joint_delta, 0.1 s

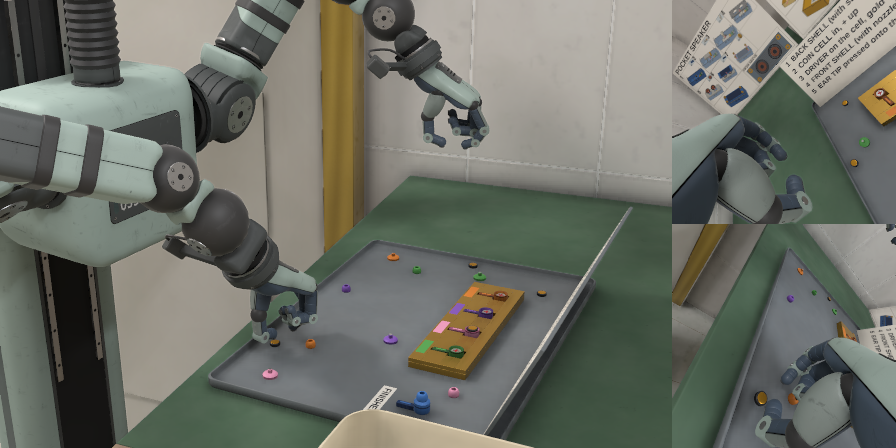R joints 129 42 50 122 27 -16 -82, 412 -80 15, 0 0 -100, 22 97 0, 11, tips 14 23 90, 14 56 92, 5 36 62, -8 34 55. L joints 167 33 36 120 62 -14 -1, 462 251 168, -1 -1 -100, -94 -34 2, 10, tips 14 -23 91, 14 -56 92, 5 -36 62, -8 -34 55. Torso joints 518. Base. Camera 1019 -879 549, -52 78 -36, 84 55 -1

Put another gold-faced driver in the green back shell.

R506510493511502486480501t500499500i500500500m500500499r500500500 Lt500500500i500500500m500500500r500500500 B500500500
